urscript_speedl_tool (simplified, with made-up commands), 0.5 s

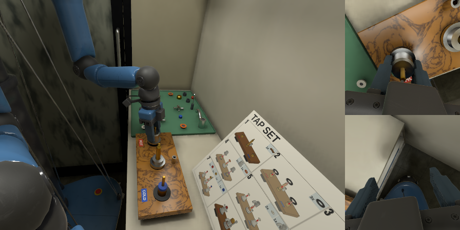R -90 379 42, 19 97 -16, -66 0 -75, 94. L -22 432 500, 14 99 -6, -39 0 -92, 37. Base. Camera 511, 6 56 83, 99 -11 0

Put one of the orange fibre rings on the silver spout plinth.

right: speedl(in_tool([0.000, 0.000, 0.000, 0.00, 0.00, 0.00]), a=5)
right: rq_move(0)
left: speedl(in_tool([-0.003, -0.002, 0.010, 0.00, 0.00, 0.00]), a=5)
left: rq_move(119)
set_base([0.000, 0.000, 0.000])
